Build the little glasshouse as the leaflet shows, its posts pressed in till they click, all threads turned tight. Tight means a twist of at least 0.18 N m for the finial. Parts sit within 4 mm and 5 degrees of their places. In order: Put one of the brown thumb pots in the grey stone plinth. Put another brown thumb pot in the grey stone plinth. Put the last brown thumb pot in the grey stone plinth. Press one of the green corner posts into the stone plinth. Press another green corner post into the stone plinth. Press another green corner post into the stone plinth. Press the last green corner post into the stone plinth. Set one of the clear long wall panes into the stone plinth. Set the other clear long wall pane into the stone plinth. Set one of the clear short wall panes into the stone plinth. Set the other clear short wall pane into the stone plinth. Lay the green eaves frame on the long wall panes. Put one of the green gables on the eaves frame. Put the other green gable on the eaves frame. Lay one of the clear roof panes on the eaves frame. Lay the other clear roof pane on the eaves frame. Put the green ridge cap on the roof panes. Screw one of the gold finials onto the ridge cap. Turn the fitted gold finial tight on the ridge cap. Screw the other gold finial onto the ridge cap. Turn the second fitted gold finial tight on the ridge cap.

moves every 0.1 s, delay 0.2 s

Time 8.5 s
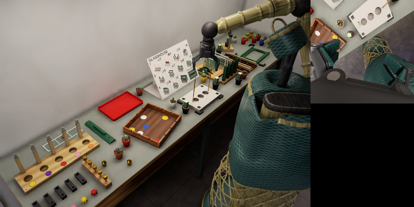C538 R570699582500600500600500492112e686614595

hold
R500499500
R500495500e500495500
R500490500e500490500
R500486500e500485500
R500483499e500482500
R500478500e500480500
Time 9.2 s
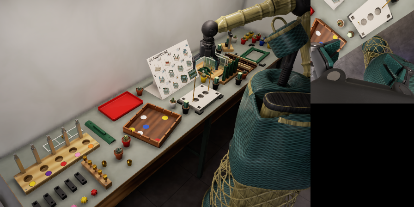C538 R570696582500600500600500492112e687611595

R500474500e501479500
R500475500e501479500
R500478499e500479500
R500480499e500479500
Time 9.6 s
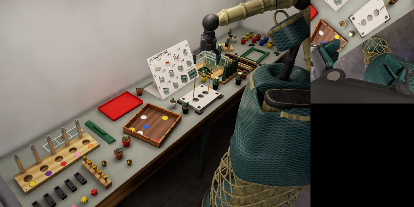C538 R570685582500600500600500492112e687601594

R500480500e500479500
R500479500e500479500
R500478500e500479500
R500480500e499479500
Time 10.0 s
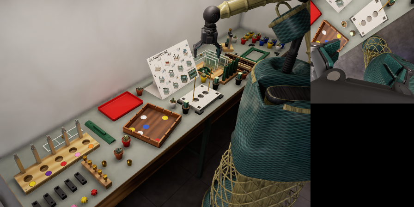C538 R570676582500600500600500492112e687591594

R500480500e499479500
R500479500e500479500
R500479500e500479500
R500479500e500479500
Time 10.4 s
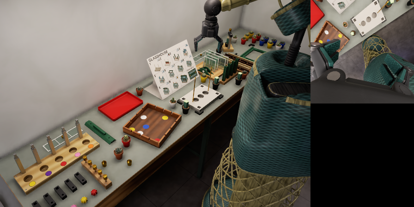C538 R570667582500600500600500492112e687582594

R500479500e500479500
R499478499e500479500
R500479499e500479500
R500480500e500479500
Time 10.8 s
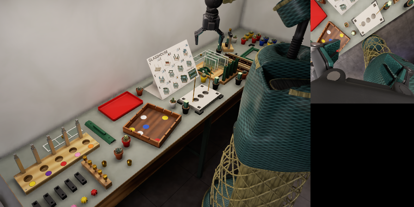C538 R570657582500600500600500492112e687573594

R500481500e500480500
R500480500e500480500
R500480500e500480500
R500479500e500480500
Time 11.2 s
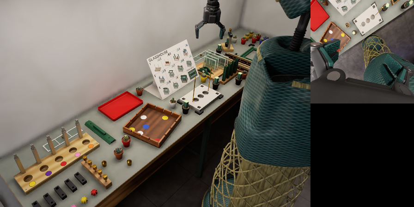C538 R570649582500600500600500492112e687566594

R500481500e500480500
R500481500e500480500
R500483500e499480500
R500487500e499482501
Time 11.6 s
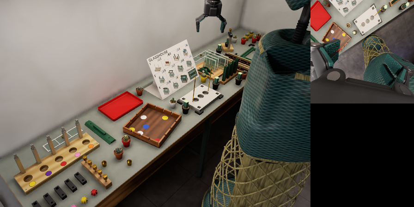C538 R570641582500600500600500492112e687557594

R500492499e499489501
Re500496500
hold
hold
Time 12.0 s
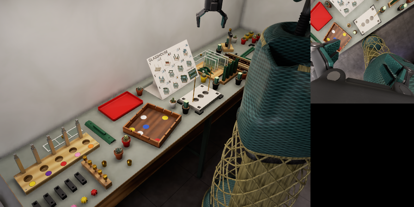C538 R570635581500600500600500492112e686550595

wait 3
R500499501
R499500504501500501500
R498501507501500502500
R497502510501500503500
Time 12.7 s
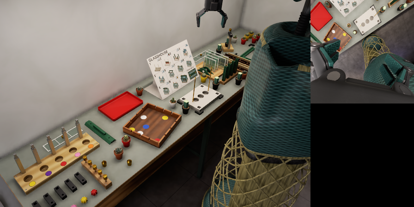C538 R570635582500600500600500492112e687550595

R497503514502499504500
R496504518503499505500
R495505522504499507500
R495505525504499508500e511507514
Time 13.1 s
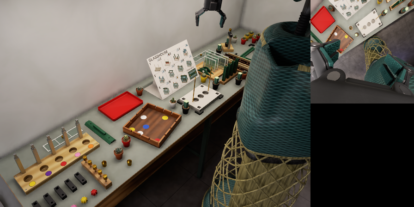C538 R569636586496600502600504492112e688551596

R495506528504499508500e512509516
R494507532505498509500e512509515
R493507534506497510500e514509515
R494507535506497511500e516510516
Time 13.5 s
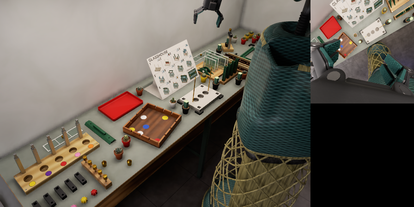C538 R566639599484598509598517495112e693555603

R495508537507497512500e517512517
R495508538508496512500e518514518
R495509539508495513500
R496510539507494513500
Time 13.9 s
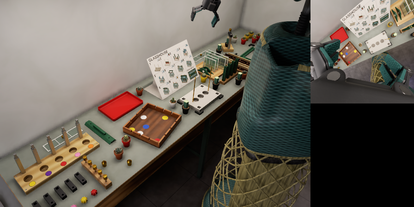C538 R564642612469594515595531501112e698559609

R497510538508493513500
R499511537509493514500e522520520
R500513534508492514500
R502515531508490514500
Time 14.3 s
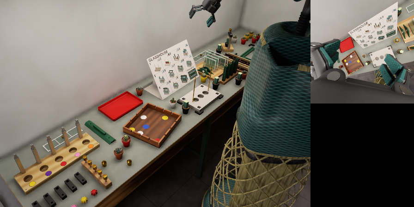C538 R562647631448583522585549516112e709568620

R504516528509489513500
R505516523509489513500
R507516518509488513500
R508515514509486513500
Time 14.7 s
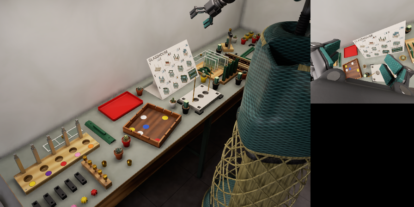C538 R562653643432569523572561533112e717577627

R510513513509486512500e526530516
R511510510510486511500e523526512
R510506508512486511500e522525510
R510502508513486510500
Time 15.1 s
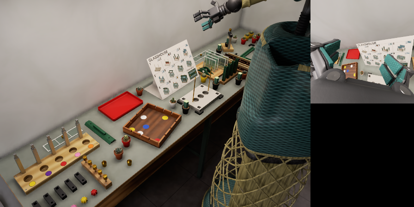C538 R566659650416552515551567554112e728589634

R512501508514486509500
R514499509515486508500e520518505
R515500509515486507500e517515503
R516501508515486505500e517515503
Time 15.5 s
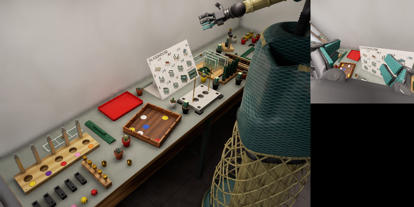C538 R571661654407537504527559576112e737599638

R518505507516486504500e516515502
R521509507516486502500e516513501
R523513506515486501500e516514501
R525516507515486499500e516514501
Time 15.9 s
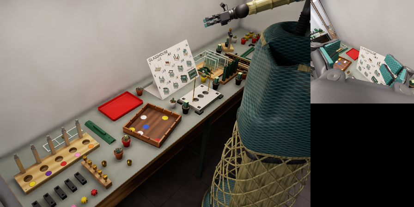C538 R580662658405529490502538593112e747607639

R527522506515486497500e515515501
R530525507515486496500e515513500
R532528508514486495500e514511499
R533531508513487493500e513511499
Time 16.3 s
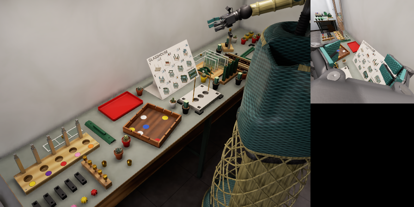C538 R591670661409535477482516597112e754614639

R535533509513488492500e514511498
R536534510512488492500e512510498
R537534511511489491500e512510498
R538534512511490489500e511509498
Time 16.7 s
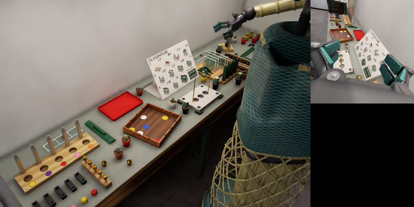C538 R607684664419549469464499593112e760619638

R539534513510491489500e510509498
R539533513509491489500e510509498
R538532513509492488500e509508498
R538530514508493488500e508507498
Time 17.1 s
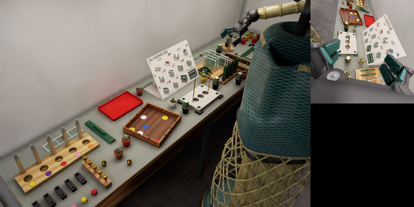C538 R622698669430563466451492587112e765623638

R537528513507493489500e508507498
R536525513507494489500e507506498
R534523513506495489500e506505498
R533521512505495490500e506505498
